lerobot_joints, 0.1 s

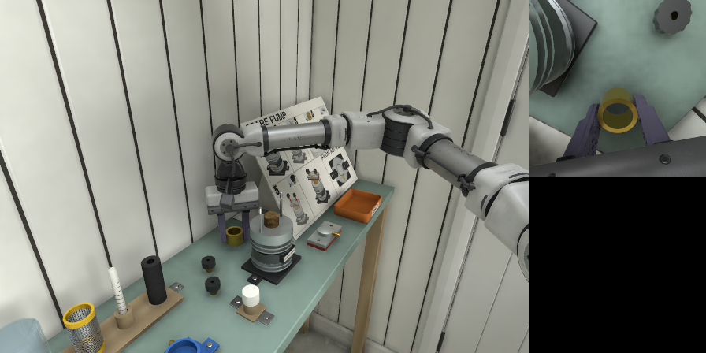R joints 34 99 -92 91 -81 87 -94, 781 112 27, 0 0 -100, 48 87 0, 40. Torso joints 526. Camera 276 469 445, 68 -61 -41, -67 -74 -2
{"j1.pos": 34.1, "j2.pos": 99.0, "j3.pos": -92.4, "j4.pos": 91.4, "j5.pos": -81.3, "j6.pos": 87.3, "j7.pos": -94.0, "grip.pos": 37, "t1.pos": 525.5}

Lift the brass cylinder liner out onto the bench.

{"j1.pos": 34.1, "j2.pos": 98.6, "j3.pos": -92.8, "j4.pos": 91.7, "j5.pos": -81.7, "j6.pos": 86.8, "j7.pos": -93.8, "grip.pos": 51, "t1.pos": 525.6}
